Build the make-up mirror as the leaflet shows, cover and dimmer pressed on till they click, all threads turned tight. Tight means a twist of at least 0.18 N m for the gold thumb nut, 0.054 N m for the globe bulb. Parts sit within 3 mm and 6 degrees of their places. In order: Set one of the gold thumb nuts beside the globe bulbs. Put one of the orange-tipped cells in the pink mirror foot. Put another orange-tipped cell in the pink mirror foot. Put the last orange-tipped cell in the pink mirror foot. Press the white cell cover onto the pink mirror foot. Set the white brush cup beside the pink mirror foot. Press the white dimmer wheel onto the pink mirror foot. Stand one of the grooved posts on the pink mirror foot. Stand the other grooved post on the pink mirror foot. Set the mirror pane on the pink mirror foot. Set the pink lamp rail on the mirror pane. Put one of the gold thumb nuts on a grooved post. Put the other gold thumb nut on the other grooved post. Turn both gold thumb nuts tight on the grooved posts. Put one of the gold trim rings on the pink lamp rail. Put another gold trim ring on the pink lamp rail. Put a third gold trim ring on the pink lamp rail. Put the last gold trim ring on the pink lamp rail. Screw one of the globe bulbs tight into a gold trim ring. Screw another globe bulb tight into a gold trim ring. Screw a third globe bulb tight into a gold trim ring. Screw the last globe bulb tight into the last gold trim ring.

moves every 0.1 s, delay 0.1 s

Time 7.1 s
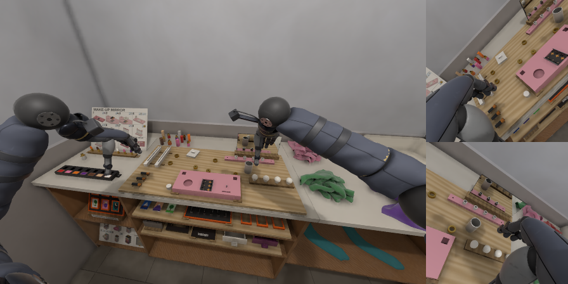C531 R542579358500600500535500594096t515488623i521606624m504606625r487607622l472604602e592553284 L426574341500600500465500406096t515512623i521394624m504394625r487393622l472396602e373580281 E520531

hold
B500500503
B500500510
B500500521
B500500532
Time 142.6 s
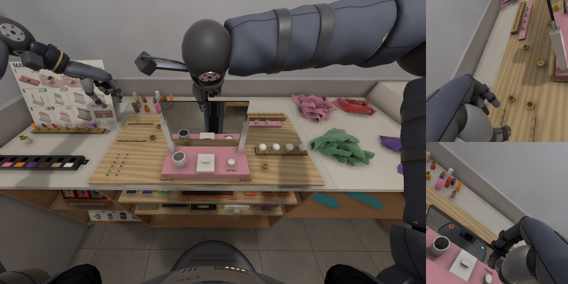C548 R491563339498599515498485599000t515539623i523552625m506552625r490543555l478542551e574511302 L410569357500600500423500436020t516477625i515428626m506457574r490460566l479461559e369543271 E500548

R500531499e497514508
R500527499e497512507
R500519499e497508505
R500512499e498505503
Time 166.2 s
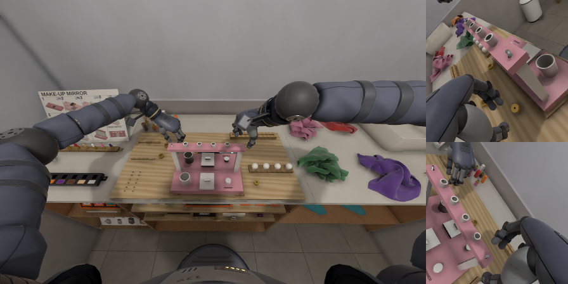C548 R531589328502600501448501586046t515516624i524577625m507577625r490541565l478539559e622536278 L458627360500600500404500529036t515478624i524427625m506427625r490460566l478461559e401568304 E500548

R540545491499474501500r500499501 L531542501501519500500
R526556496499474500500 L520533502500512500500
R516561500500476500500 L509523502500506500500
R510563501500478500500e499517505 L501512501e508502502
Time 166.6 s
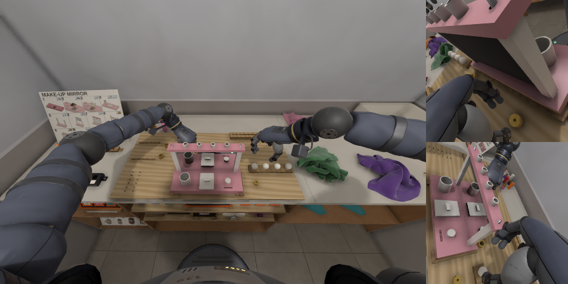C548 R545605325501600500424501564046t515516624i524577625m507577625r490540566l479539560e629547267 L468642360500600500413500549040t515480624i524426626m506426625r490460566l478461559e414575309 E500548

R508562501500479500500e495516512
R507560501501480500500e491518517
R506557501501482500500
R504543501501488500500
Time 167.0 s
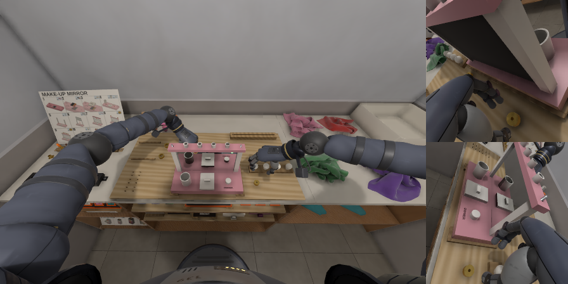C548 R549632325501600500408501538046t515516624i524577625m507577625r490540566l479539560e628554271 L469645360500600500414500550040t515480624i524426626m506426625r490460566l478461559e416575309 E500548

R502527500501494500500 L500500500
R501512500501497500500
hold
R500500500
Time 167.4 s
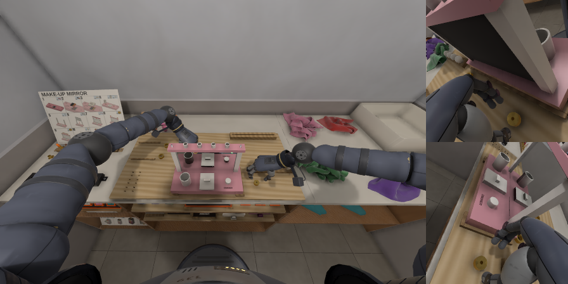C548 R550645325500600500404500527046t515516624i524577625m507577625r490540566l479539560e626560274 L469645360500600500414500550040t515480624i524426626m506426625r490460566l478461559e416575309 E500548

hold
L500501500
L500507499
L500515497
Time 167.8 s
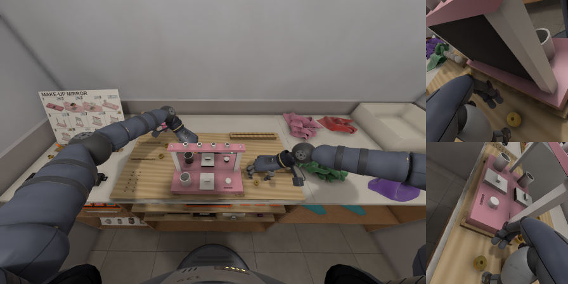C548 R550645325500600501404500526046t515516624i524577625m507577625r490540566l479539560e626560275 L469646360500600500414500550040t515480624i524426626m506426625r490460566l478461559e416575309 E500548

L500521497
L500523498
L500519500
L500514500
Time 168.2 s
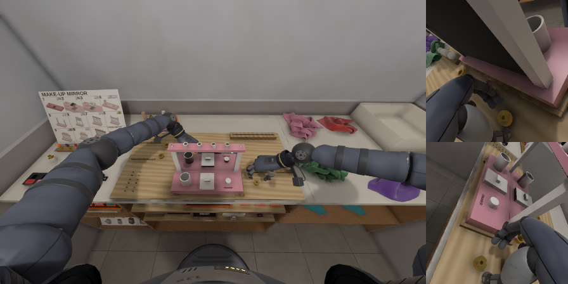C548 R550645325500600501404500526046t515516624i524577625m507577625r490540566l479539560e626560275 L469654359500600500414500550040t515480624i524426626m506426625r490460566l478461559e419580308 E500548

hold
hold
hold
hold
Lt500491500i500510499m500508500
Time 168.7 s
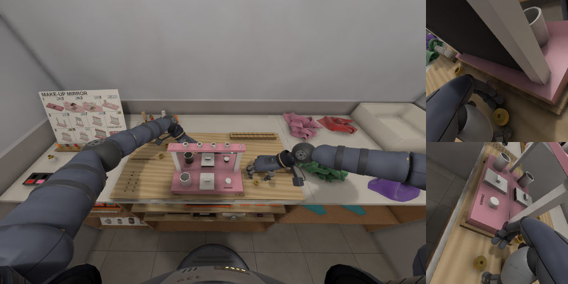C548 R550645325500600501404500526046t515516624i524577625m507577625r490540566l479539560e626560275 L469657359500600500414500550040t515480624i524426626m506426625r490460566l478461559e420582308 E500548

L500500500t500488500i500512499m500511500
Lt500498500i499502500m500501500
Lt501493498i499503499m500502499r500500499l501500499
Lt502484495i499507498m500506497r500500497l501500497
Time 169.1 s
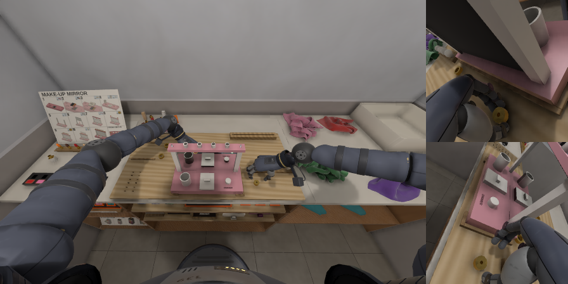C548 R550645325500600501404500526046t515516624i524577625m507577625r490540566l479539560e626560275 L469657359500600500414500550023t515472624i524435625m506434625r490460566l478461559e420582308 E500548

Lt502479493i499512497m499511496
Lt501483495m499509497r500500497l501500497
Lr500500497
L500495500500499500500r500500497l501499498
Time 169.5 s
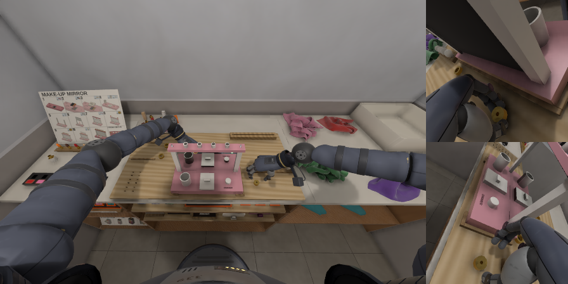C548 R550645325500600501404500526046t515516624i524577625m507577625r490540566l479539560e626560275 L469657359500600500414500550016t515467623i524437625m506435624r490460563l479461556e420582308 E500548

L500486500500496500500r500500497l500500498
L499476500500487500500l500500498e473485496
L499468500500474500500r500499497l500500498e458480489
L499462500500463500500e451476484
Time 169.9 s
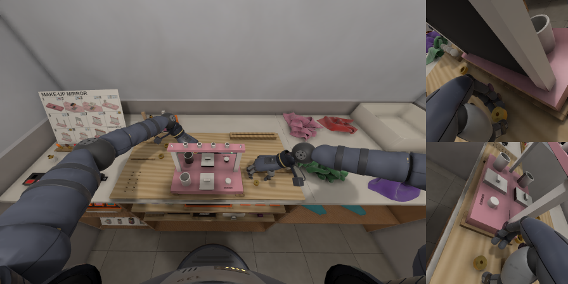C548 R550645325500600501404500526046t515516624i524577625m507577625r490540566l479539560e626560274 L469650359500600500408499538016t515467623i524437625m506435624r490460559l479461553e410576306 E500548

L500459499500457500500e453472482
L501460499500458499500r500499499l500499499e461469483
L501463499500461499500e472462488
L501466499500463499500e480458491
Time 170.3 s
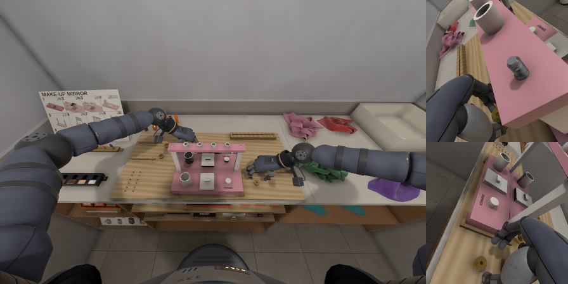C548 R550646325500600501404500526046t515516624i524577625m507577625r490540566l479539560e626560275 L469635360499600501401499486016t515467623i524437625m506435624r490459557l479460552e396567301 E500548

Re500500500 L501468499500466499500r499499499l500499499e487462494
L501470499499467499500
L501470500499467500500
L500469499499465500500e496489496
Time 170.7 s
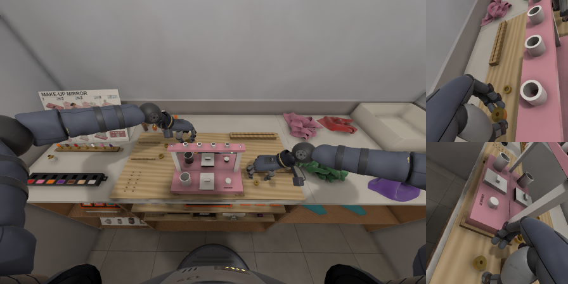C548 R550645325500600501404500526046t515516624i524577625m507577625r490540566l479539560e626560275 L469621359500600501420500440016t515467623i524437625m506435624r490458556l478459551e390551297 E500548

L500466500500463500500e499498499
L499465500500460500500e506491504
L499462499500457500500e514481509
L499463496500455500500e520478512
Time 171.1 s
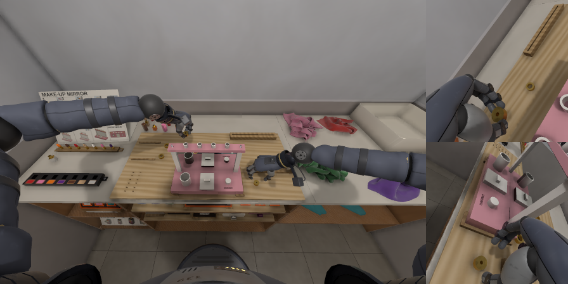C548 R550646325500600501404500526046t515516624i524577625m507577625r490540566l479539560e626560275 L469608359500600500462500407016t515467623i524437625m506435624r490458556l478459551e390546297 E500548

L498465494500455500500e526477514
L495471490500455500500e526478513
L492477484499455500500e527477511
L488486475499455501500e523482509
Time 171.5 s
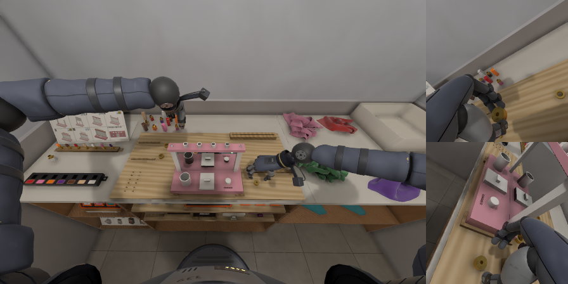C548 R550645325500600501404500526046t515516624i524577625m507577625r490540566l479539560e626560275 L467593356501600501527501404016t515467623i524437625m506435624r490458556l478459551e398537302 E500548

L484495468499455501500e519481505
L484503467499459500500e517476501
L485509470499464501500e517471498
L489514480498476501500e515477498
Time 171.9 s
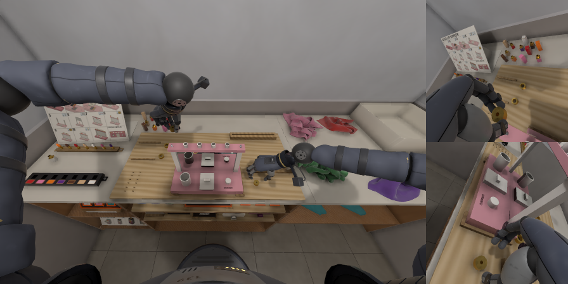C548 R550646325500600501404500526046t515516624i524577625m507577625r490540566l479539560e626560275 L462590345501600502579500438016t515467623i524437625m506435624r490458556l478459551e406528304 E500548

L495516491498489500500e510492501
L499512497
hold
hold
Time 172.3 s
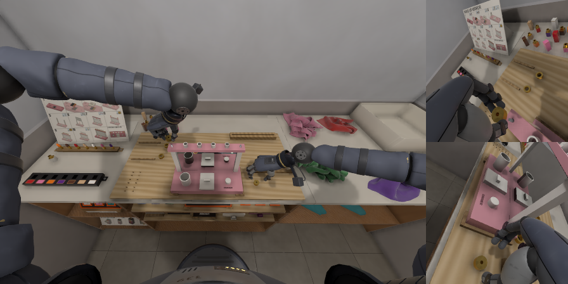C548 R550645325500600501404500526046t515516624i524577625m507577625r490540566l479539560e626560275 L459596339500600501590500457016t515467623i524437625m506435624r490458556l478459551e410523303 E500548

hold
L500500500
hold
hold
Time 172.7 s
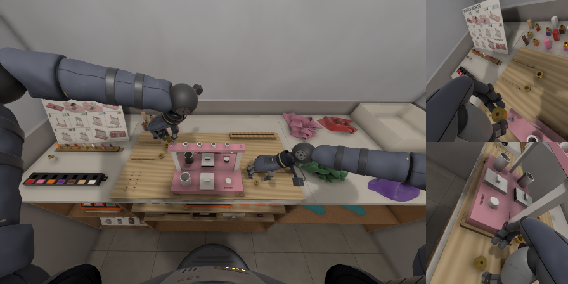C548 R550645325500600501404500526046t515516624i524577625m507577625r490540566l479539560e626560275 L459596339500600500590500457016t515467623i524437625m506435624r490458556l478459551e410523304 E500548

hold
hold
L500505500
L501510500i498510497m501508497r500499499
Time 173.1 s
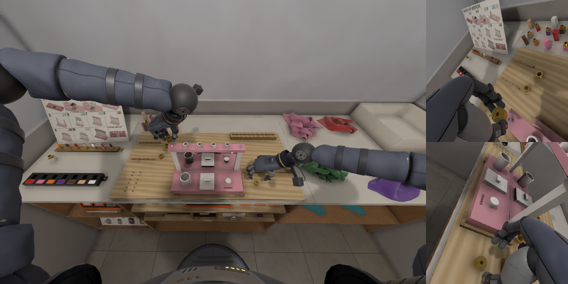C548 R550645325500600501404500526046t515516624i524577625m507577625r490540566l479539560e626560275 L459596339500600500590500457016t515467623i524437625m506435624r490458556l478459551e410523304 E500548

L501512500
L501511500
L500509499
L500506499
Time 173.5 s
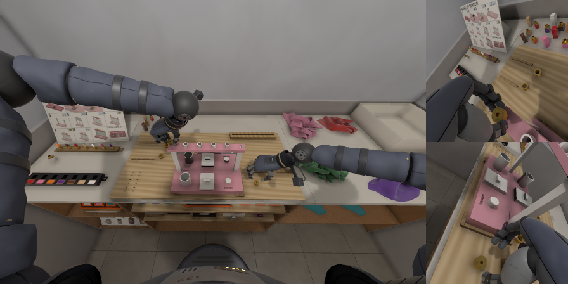C548 R550646325500600501404500526046t515516624i524577625m507577625r490540566l479539560e626560275 L459601339500600500590500457016t515468623i523438625m507435624r490457556l478458551e411526305 E500548

L500505500
L500505500
L500503500
hold
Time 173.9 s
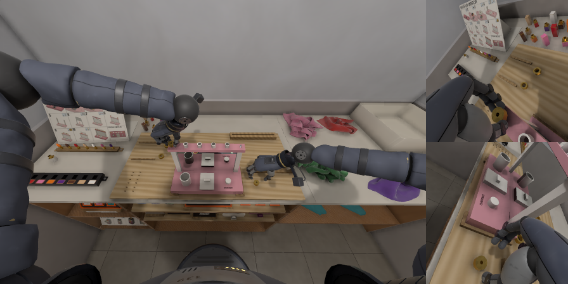C548 R550645325500600501404500526046t515516624i524577625m507577625r490540566l479539560e626560275 L459603339500600500590500457016t515468623i523438625m507435624r490457556l478458551e411527306 E500548

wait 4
L500498499
hold
hold
hold
R500507498t500502500i500499500m500499500
R500515497499500500500t500507499i500497500m500497499r500500499l500500499
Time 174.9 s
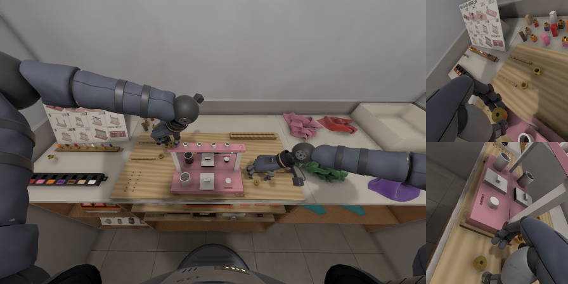C548 R550645325500600501404500526046t515516624i524577625m507577625r490540566l479539560e626560275 L459603339500600500590500457016t515468623i523438625m507435624r490457556l478458551e411527305 E500548

R499521497t500502500i500499500m500499500r499500500
R499522498t500505500i500498500m500497500r500500499
R500519499t500501500i500499500m500500501r500500501
R500513499t500505500i500497500m500498500r500500499
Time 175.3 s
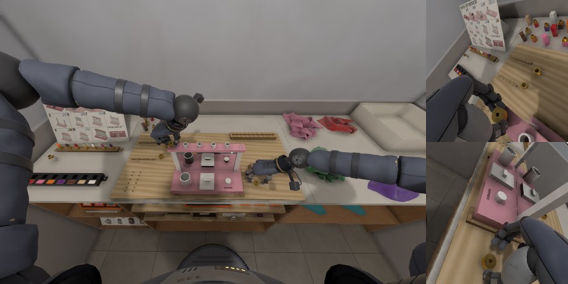C548 R550655324500600499404500526038t515521624i524574625m507574625r490540565l479539559e624565276 L459603339500600500590500457016t515468623i523438625m507435624r490457556l478458551e411527305 E500548

R500506500t500498500i500500501m499500500r500500501l500500501
Ri500501500
L500500500t503483494i499509497
hold
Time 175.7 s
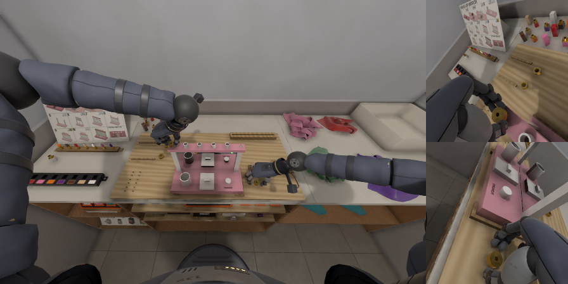C548 R550657324500600500404500526038t515521624i524574626m506574625r490540566l478539560e624566277 L459603339500600500590500457016t515468623i523438625m507435624r490457556l478458551e411527306 E500548

Rm501500500
hold
Rt500508500i500492500m500492500
Rt500511500i500489500m500488500
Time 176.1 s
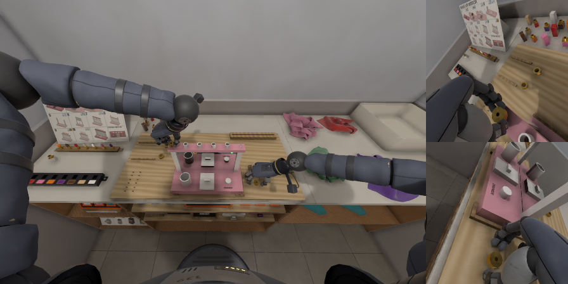C548 R550657324500600500404500526039t515520624i524574625m506574625r490540566l478539560e624566277 L459603339500600500590500457016t515468623i524438625m507435624r490457556l478458551e411527306 E500548

Rt500507500i500492500m500493500
Rt500505499i500499500m500498499r500500499l501500499
Rt501512497i499496499m500495498r500500497l501500497
Rt501519494i499492497m499491496
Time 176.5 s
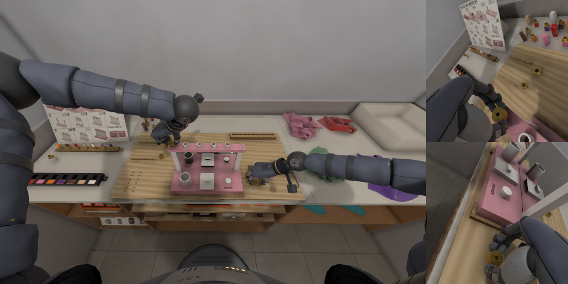C548 R550657324500600500404500526021t515529624i524565625m506566625r490540566l479539559e624566277 L459603339500600500590500457016t515468623i524438625m507435624r490457556l478458551e411527306 E500548

R500496500m499490496r500500497l500500497
R500487500500498500500t500513496i499494498m500489496r500500497e502492499
R498474501500490500500t500509498i499497500m500491497r500500497l501500498e501489501
R496460502500478500500r500500497l501501498e500488503
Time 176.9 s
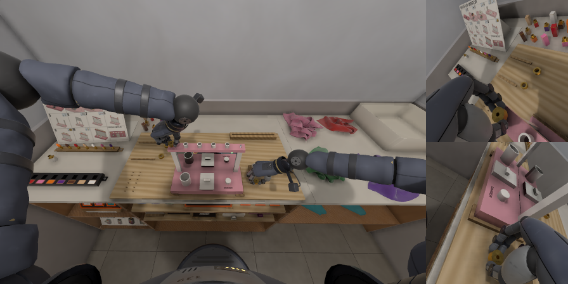C548 R550653324500600500403500524016t516533623i523562624m506565625r490540562l479540556e624565277 L459603339500600500590500457016t515468623i524438625m507435624r490457556l478458551e411527305 E500548

R494449503500467500500t500512497m500491497r500500497l500501498e496487509
R493443504500461500500t500514495i499496498m500490496l500500498e489486518
R493441505499459500500t501516494i499495498m500489496r500501498l500500498e484483524
R493440504499458500500t501517494r500501498l500501498e480481527
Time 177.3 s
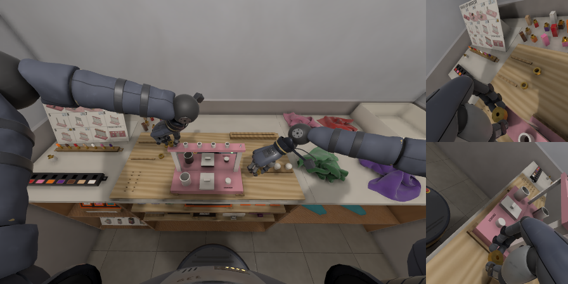C548 R547628326500600500405500468016t516533623i523561624m506565625r490540558l479540553e621557283 L459603339500600500590500457016t515468623i524438625m507435624r490457556l478458551e411527305 E500548

R493440504499458500500m500488495e476482529
R492440505499458500500i499494499m500487495r500501499l500501499e472478529
R490443506499458500500e467477531 Le502498500
R488446507500458500500e463478530
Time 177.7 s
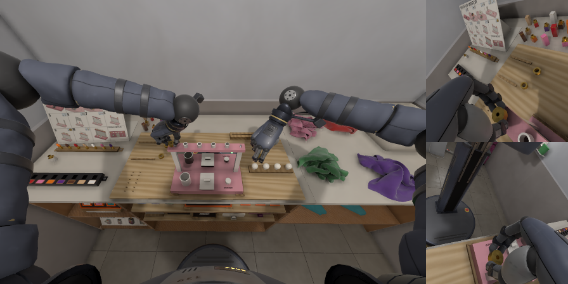C548 R544606328500600500435500424015t516533623i523561625m506565625r490541557l478541551e613550292 L459603339500600500590500457016t515468623i524438625m507435624r490457556l478458551e411526306 E500548

R481455511500458499500t500517494i499494498r499501499e454480532
R470471517500458499500e441484535
R463487521499462499500e435482531
R464502521499468499500e438483523
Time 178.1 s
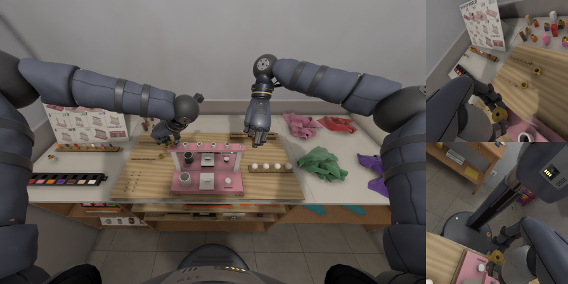C548 R535590333499600500491500400015t515533623i523561625m506565625r490542556l478542551e594542305 L459603339500600500590500457016t515468623i524438625m507435624r490457556l478458551e411527306 E500548

R474511515500478499500t500514496i499496499m500488496r500501500e454490514
R488515507501490500500t500516495i499495498m500487495
R499512502t500514495i499496498m500488495
R502506500t500512496i500498499m499490496
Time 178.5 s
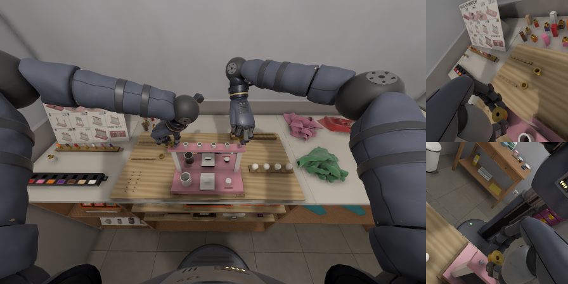C548 R526595339500600500517499401016t515532624i523560624m507564625r490543556l478542551e576538312 L459603339500600500590500457016t515468623i524438625m507435624r490457556l478458551e412526305 E500548

Ri500499500
hold
hold
hold
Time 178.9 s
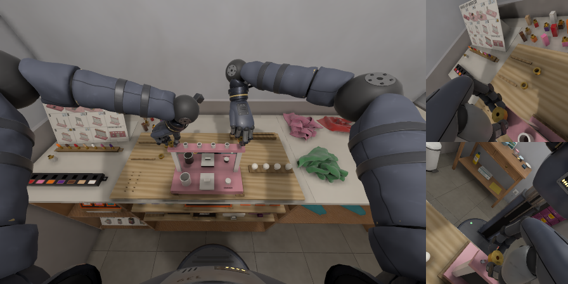C548 R526596339500600500516500401016t515532624i524561625m506565625r490543556l478542551e575539312 L459603339500600500590500457016t515468623i524438625m507435624r490457556l478458551e411527305 E500548

hold
R502504500
R502509500 Lt504483495i498509497m499508498
R502512500
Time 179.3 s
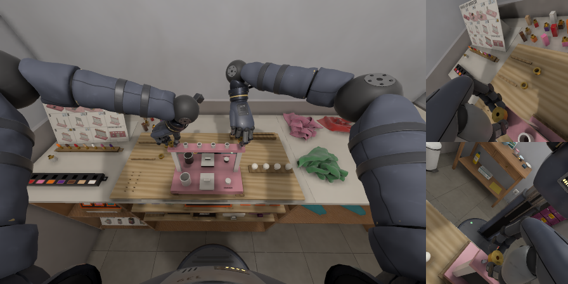C548 R526597339500600500516500401016t515532624i524561625m506565625r490543556l478542551e575540312 L459603339500600500590500457016t516468623i524438625m507435624r490457556l478458551e411527305 E500548

R502511500
R502509500
R501506500 Lt501483494
R500505500
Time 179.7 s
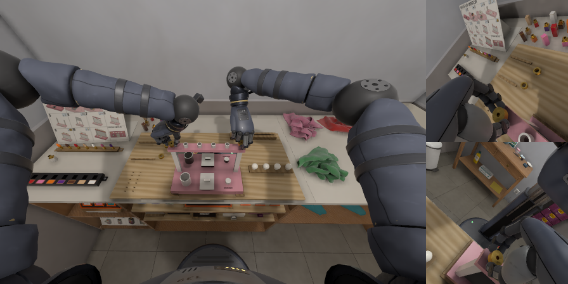C548 R527601339500600500516500401016t515532624i524561625m506565625r490543556l478542551e576542312 L459603339500600500590500457016t517468624i524437625m506436625r490457556l478458551e411527305 E500548

R500505500
hold
hold
hold
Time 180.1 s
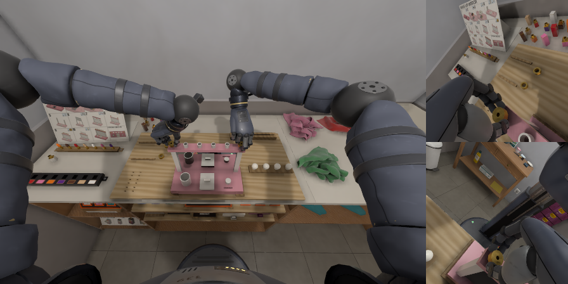C548 R527603339500600500516500401016t515532624i524561625m506565625r490543556l478542551e576544312 L459603339500600500590500457016t517468624i524437625m506436625r490457556l478458551e411527305 E500548

R500500499500514500500t501510497e507498498 L500501500500514500500t500485495m500506498
R500501499500530500500t501509498m500491496 L500501500500530500500t500486496i499508498m500505498
R501501499500542500500e529500490 L500501499500542500500t500487496i499507498
R500500499500549500500t501511497m500491496 L500500498500549500500t500488496m500504498e463499477
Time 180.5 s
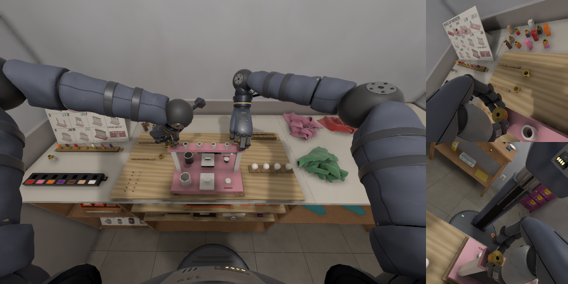C548 R527604339500600500488500401016t515531624i524561624m506564625r490543556l478542551e580543311 L459604339500600500574500433017t516468624i524437625m506436625r490457556l478458551e407526303 E500548

R501500500500552500500t500509498i499500500m500492497 L500500498500551500500
R500500500500552501500t501510497i499499500e543498478 L500501499500552500500t500489496e457506469
R500500500501552501500t501512496i499498499m500491496 L499501499500552500500i499506498
R501500499501551500500e539491473 L499500499500551500500e465510468
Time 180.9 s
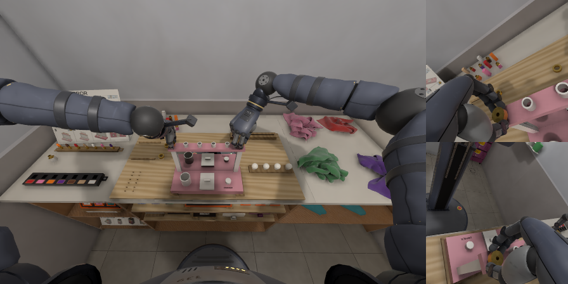C548 R527603339500600500423500436017t515531624i523561625m506564625r490543556l478542551e596543304 L459604339499600500508500400017t516468624i524437625m507436624r490457556l478458551e391527293 E500548

R501500499500545500500m500490496 L499500499500545499500
R500500500500539501500t501511497e523486479 L499501500500539499500t500490497e484502481
R500500501501536501500 L499501500500536500500
R500500501501534500500t500506498i500499500m500492497 L500501500500534500500
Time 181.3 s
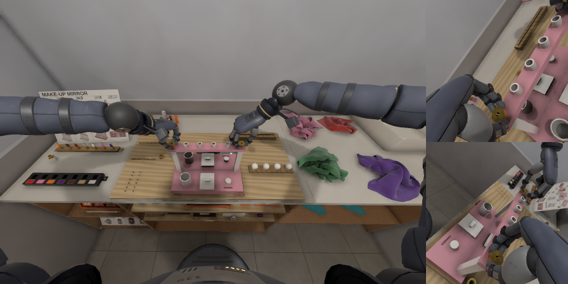C548 R527604338500600500400500495016t515532624i523562624m506565625r490543556l478542551e609539294 L459604339499600500447500415017t516468623i524437625m507435624r490457556l478458551e379530282 E500548

R501500500500533500500t500508498i500498500e505475487 L500500501500532499500e493516497
R501500500500532500500 L500500501500531500500e492529501
R500500500500528500500t500507498i500499499 L499500500500529500500e495532504
R499500500500525500500t500508498i500498499 L499500500500526500500e498527505
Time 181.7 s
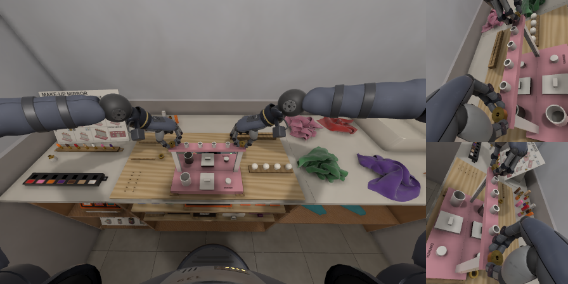C548 R527603338500600500409500541017t515531624i523562625m507565625r490543556l478542551e611528288 L459604339500600500414500448017t516468623i524437625m507435624r490457556l478458551e377535281 E500548

R500500500500524500500t500507498i500499499e479462497 L500500500500524500500e501525507
R501500499500524500500e484474498 L500500500500524500500e503523509
R500501499499525500500e496496501 L499501500500525500500
R500501500499529500500e507518505 L500501501500529500500
